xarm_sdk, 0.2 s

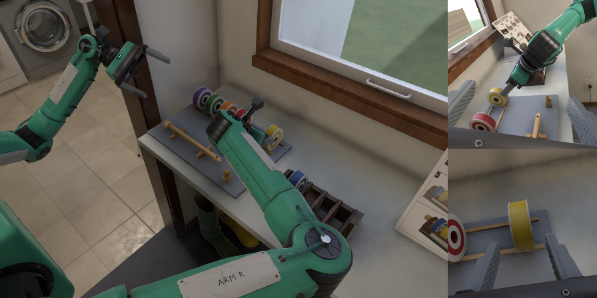R 749 -107 98, 76 -5 -65, -7 -100 0, 55. L 602 163 275, 20 -96 -18, -91 -11 -40, 110. Camera 168 -473 741, 52 47 -71, 64 -76 -3
right.set_servo_cartesian([748.6, -106.9, 98.2, -179.9, -49.3, -3.9])
right.set_gripper_position(421)
left.set_servo_cartesian([601.6, 162.9, 275.3, -113.8, -63.9, -146.7])
left.set_gripper_position(850)

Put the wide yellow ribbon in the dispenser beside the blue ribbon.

right.set_servo_cartesian([755.1, -107.6, 92.2, -179.9, -49.3, -3.9])
left.set_servo_cartesian([601.6, 163.0, 275.3, -113.8, -63.8, -146.7])
